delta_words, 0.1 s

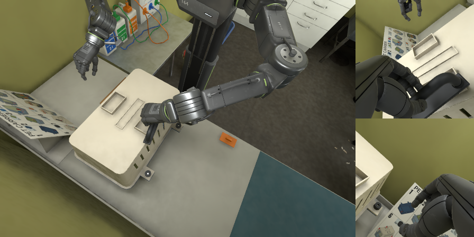R -270 557 443, -15 95 -27, -45 -31 -83, 18, tips 12 18 105, 12 61 105, 6 37 62, -8 34 55, -18 33 50. L -14 526 255, 1 100 0, 95 0 -32, 11, tips 13 -27 104, 19 -50 105, 5 -50 105, -9 -35 47, -18 -35 43. Base. Camera 903, 11 89 45, 99 -12 0

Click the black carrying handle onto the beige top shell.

R right 0 close 1t500499500i500500500m500500500r500500500l500500500 L right 1 close 11t501484494i499508497m500507497r500500500l500500500 B489499444
